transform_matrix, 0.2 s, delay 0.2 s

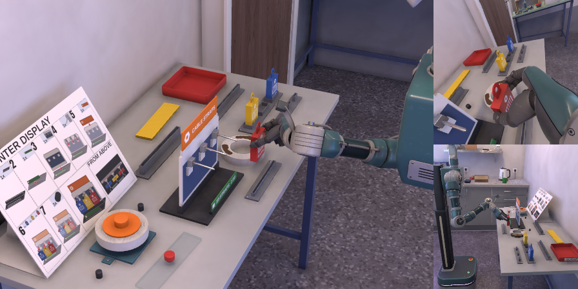R 507 -211 903, 82 -4 -58, -3 -100 2, 52, tips 15 11 124, 23 78 126, 6 78 125, -10 43 56, -22 41 51. Base. Camera -11 1247 1893, 34 -76 -55, -91 -41 0
matrix: 0.578 -0.032 0.816 0.507 -0.002 -0.999 -0.037 -0.211 0.816 0.019 -0.577 0.903; gripper: 0.052; thumb: 0.015 0.011 0.124; index: 0.023 0.078 0.126; middle: 0.006 0.078 0.125; ring: -0.010 0.043 0.056; little: -0.022 0.041 0.051
base: 0.000 0.000 0.000

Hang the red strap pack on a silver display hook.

matrix: 0.578 -0.029 0.816 0.524 -0.003 -0.999 -0.034 -0.141 0.816 0.017 -0.577 0.892; gripper: 0.038; thumb: 0.016 0.027 0.123; index: 0.023 0.072 0.125; middle: 0.006 0.070 0.123; ring: -0.011 0.042 0.056; little: -0.021 0.040 0.052
